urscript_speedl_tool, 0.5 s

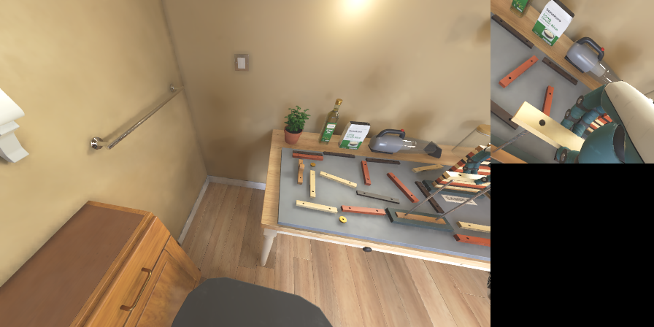R 686 378 323, 3 100 -1, 21 0 98, 17, tips 14 30 124, 24 62 125, 5 62 125, -10 43 56, -22 42 50. Base. Head 12 42. Camera 675, -1 70 71, 100 1 0

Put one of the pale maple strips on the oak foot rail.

speedl(in_tool([0.002, 0.002, 0.076, 0.02, 0.00, -0.02]), a=5)
rq_move(251)
set_thumb([0.000, 0.000, 0.000])
set_index([0.000, 0.000, 0.000])
set_middle([0.000, 0.000, 0.000])
set_ring([0.000, 0.000, 0.000])
set_little([0.000, 0.000, 0.000])
set_base([0.000, 0.000, 0.000])
set_head([0.00, 0.00])
